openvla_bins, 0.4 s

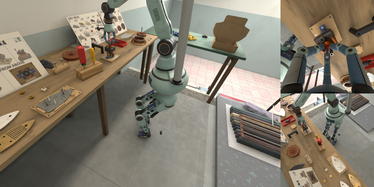R -263 -443 1130, -10 75 65, -10 -66 74, 22, tips 0 -19 147, 17 9 147, -17 9 147. Base. Camera 1412, 10 -75 -66

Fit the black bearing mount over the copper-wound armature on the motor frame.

132 105 108 128 128 128 54 128 125 128 130 130 128 126 129 128 128 128 128
